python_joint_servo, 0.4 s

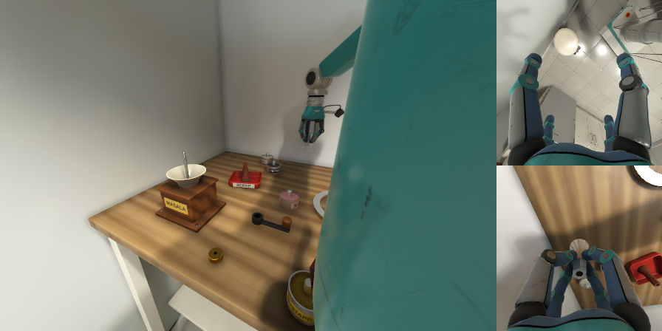R joints 13 110 -53 71 126 -62 -71, 245 -759 1001, 0 -1 -100, 82 57 0, 14, tips 0 -13 122, 14 0 122, 0 14 123, -14 0 122. L joints 27 110 -12 111 -66 97 -66, 323 483 1190, 0 0 -100, 0 -100 0, 126, tips 0 73 123, 73 0 123, 0 -73 123, -73 0 123. Torso joints 525. Base. Head -59 22. Camera 123 -80 1156, 47 -79 -38, -86 -51 0
right.servo_j([0.226, 1.923, -0.926, 1.239, 2.195, -1.082, -1.241])
right.gripper.move(0.014)
right.move_thumb(0.000, -0.013, 0.122)
right.move_index(0.014, 0.000, 0.122)
right.move_middle(0.000, 0.014, 0.123)
right.move_ring(-0.014, 0.000, 0.122)
left.servo_j([0.478, 1.926, -0.205, 1.935, -1.145, 1.687, -1.158])
left.gripper.move(0.126)
left.move_thumb(0.000, 0.073, 0.123)
left.move_index(0.073, 0.000, 0.123)
left.move_middle(0.000, -0.073, 0.123)
left.move_ring(-0.073, 0.000, 0.123)
torso.move(0.525)
base.move(0.000, 0.000, 0.000)
head.move(-1.031, 0.392)

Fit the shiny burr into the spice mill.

right.servo_j([0.286, 2.010, -0.811, 1.572, 2.048, -1.098, -1.083])
right.gripper.move(0.000)
right.move_thumb(0.000, 0.007, 0.108)
right.move_index(-0.015, 0.000, 0.101)
right.move_middle(0.000, -0.015, 0.101)
right.move_ring(0.015, 0.000, 0.102)
left.servo_j([0.478, 1.928, -0.206, 1.935, -1.144, 1.686, -1.159])
base.move(0.000, 0.000, 0.001)
head.move(-1.029, 0.393)
